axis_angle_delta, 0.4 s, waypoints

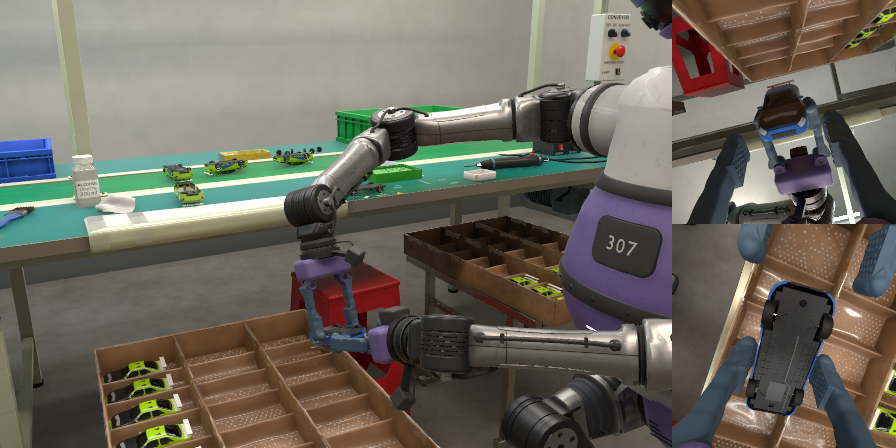R 570 -226 635, -4 34 -94, 100 9 -1, 51. L 563 -142 652, 8 -93 -35, 100 9 0, 69. Camera 963 601 1074, -42 -87 -27, -90 44 -2

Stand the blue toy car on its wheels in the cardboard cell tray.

right position: 0.0 0.0 0.0; gripper: 3.8
left position: 0.3 -4.1 -1.5; rotation: 0.59 -0.16 0.79 0.4; gripper: 6.6
